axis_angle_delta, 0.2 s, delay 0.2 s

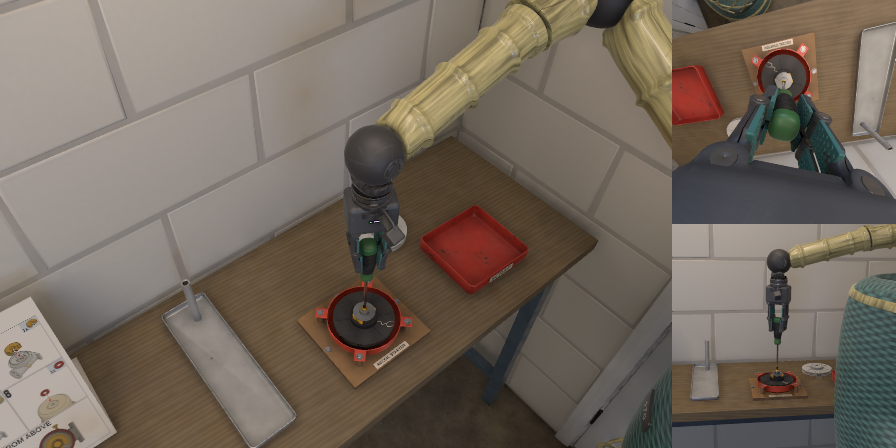R 676 -81 248, 0 0 -100, 82 57 0, 27. Base. Camera 462 503 1042, 28 -59 -76, -91 -42 0

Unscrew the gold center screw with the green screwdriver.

position: 0.0 -0.2 -0.2; rotation: 0.00 0.01 1.00 49.5; gripper: 1.7
